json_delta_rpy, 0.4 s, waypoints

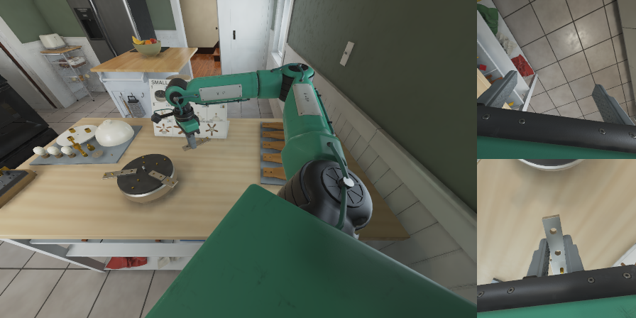R 545 -369 149, 0 0 -100, 95 -31 0, 21. L 480 464 366, 0 0 -100, 0 100 0, 110. Base. Head -55 45. Camera 101 -66 566, 40 -58 -71, -82 -58 0

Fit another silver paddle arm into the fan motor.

{"right": {"position": {"x": 60.4, "y": 89.9, "z": -6.4}, "rotation": {"roll": 0.3, "pitch": -0.1, "yaw": 7.5}, "grip": 0.00}, "left": {"position": {"x": 0.2, "y": 0.4, "z": 0.2}}}
